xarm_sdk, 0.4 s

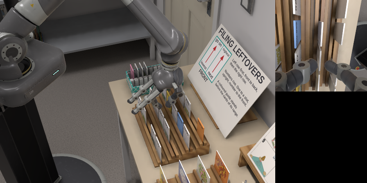R 517 277 956, -7 -8 -99, -65 -75 11, 12, tips 0 -19 176, 30 125 157, 0 17 178, -30 125 157. Base. Camera 1039 -619 1946, -43 61 -67, 84 54 -5
arm.set_servo_cartesian([517.3, 276.6, 955.6, 173.6, 0.0, -41.0])
arm.set_gripper_position(69)
arm.move_thumb(0.0, -18.8, 175.5)
arm.move_index(30.3, 124.5, 157.1)
arm.move_middle(0.0, 16.8, 177.9)
arm.move_ring(-30.3, 124.5, 157.1)
base.move(0.0, 0.0, 0.0)

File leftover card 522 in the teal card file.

arm.set_servo_cartesian([551.9, 240.7, 919.7, 173.7, -0.2, -41.1])
arm.move_thumb(0.0, -18.6, 175.5)
arm.move_index(30.3, 124.4, 157.5)
arm.move_middle(0.0, 16.5, 177.9)
arm.move_ring(-30.3, 124.4, 157.5)
base.move(0.2, 0.0, 0.0)
